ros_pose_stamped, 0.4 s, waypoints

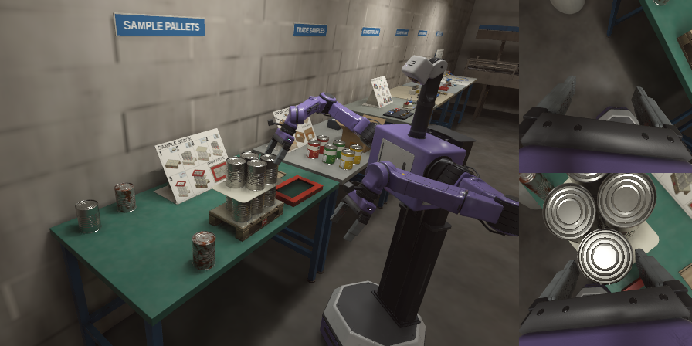R 561 -249 294, 46 4 -89, 8 -100 0, 94. L 492 252 252, 46 -4 -89, -8 -100 1, 94. Base. Camera 1041 1025 847, -29 -86 -42, -96 29 6
right_pose: {position: {x: 0.5612, y: -0.2494, z: 0.2942}, orientation: {x: -0.971, y: -0.040, z: -0.235, w: 0.010}}
right_gripper: {position: 0.0940}
left_pose: {position: {x: 0.4922, y: 0.2521, z: 0.2519}, orientation: {x: 0.971, y: -0.036, z: 0.237, w: 0.012}}
left_gripper: {position: 0.0940}
base: {forward: 0.0000, left: 0.0000, turn_left: 0.000}

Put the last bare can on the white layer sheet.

right_pose: {position: {x: 0.5486, y: -0.2505, z: 0.3408}, orientation: {x: -0.972, y: -0.040, z: -0.231, w: 0.011}}
right_gripper: {position: 0.0500}
left_pose: {position: {x: 0.4921, y: 0.2521, z: 0.2522}, orientation: {x: 0.971, y: -0.036, z: 0.237, w: 0.011}}
